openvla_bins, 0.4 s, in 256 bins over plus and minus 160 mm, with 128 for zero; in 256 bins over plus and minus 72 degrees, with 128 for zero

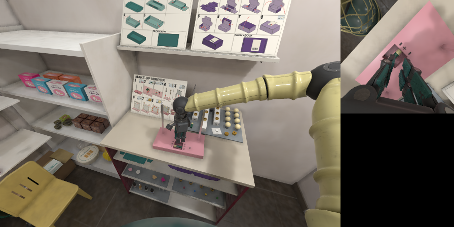R 55 143 769, 1 78 63, -25 -61 76, 21. Base. Camera 677, 0 -78 -63

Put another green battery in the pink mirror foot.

142 100 147 128 106 109 47 128 128 128
